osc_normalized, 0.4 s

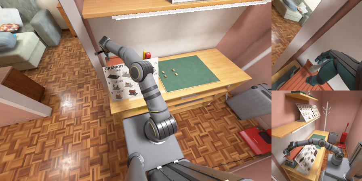R 686 201 229, 10 0 -99, 99 9 10, 52, tips 13 7 105, 18 72 106, 3 72 105. Base. Head -15 58. Camera 7 141 715, 51 -14 -85, -26 -97 0

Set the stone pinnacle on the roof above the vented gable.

[-0.036, -0.142, 0.260, -0.009, -0.025, -0.072, -0.30, 0.000, 0.000, 0.000, 0.000, 0.000, 0.000, 0.000, 0.000, 0.000, 0.000, 0.000, 0.000, 0.000, 0.000]
